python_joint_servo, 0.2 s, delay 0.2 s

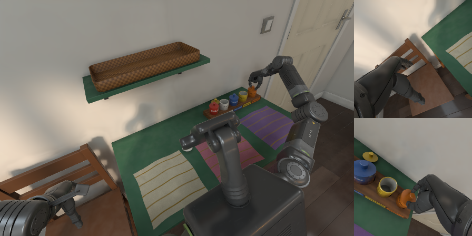R joints 129 71 -74 53 90 -77 -20, 620 -624 847, 6 1 -100, 100 2 6, 14, tips 15 26 125, 15 68 125, 6 43 72, -10 41 62, -22 40 57. L joints 151 93 -68 121 101 -108 30, 384 411 924, 0 0 -100, -100 0 0, 96, tips 15 12 123, 21 -106 124, 4 -106 125, -13 -107 122, -28 -104 102. Torso joints 42. Base. Camera 46 190 1416, 69 -30 -66, -48 -87 -10
right.servo_j([2.245, 1.235, -1.291, 0.920, 1.569, -1.349, -0.346])
right.gripper.move(0.014)
right.move_thumb(0.015, 0.026, 0.125)
right.move_index(0.015, 0.068, 0.125)
right.move_middle(0.006, 0.043, 0.072)
right.move_ring(-0.010, 0.041, 0.062)
right.move_little(-0.022, 0.040, 0.057)
left.servo_j([2.642, 1.616, -1.189, 2.104, 1.763, -1.882, 0.520])
left.gripper.move(0.096)
left.move_thumb(0.015, 0.012, 0.123)
left.move_index(0.021, -0.106, 0.124)
left.move_middle(0.004, -0.106, 0.125)
left.move_ring(-0.013, -0.107, 0.122)
left.move_little(-0.028, -0.104, 0.102)
torso.move(0.042)
base.move(0.000, 0.000, 0.000)

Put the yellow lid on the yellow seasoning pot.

right.servo_j([2.253, 1.230, -1.289, 0.915, 1.564, -1.357, -0.345])
right.gripper.move(0.015)
right.move_index(0.015, 0.068, 0.126)
right.move_middle(0.006, 0.043, 0.074)
right.move_ring(-0.010, 0.040, 0.066)
right.move_little(-0.022, 0.040, 0.059)
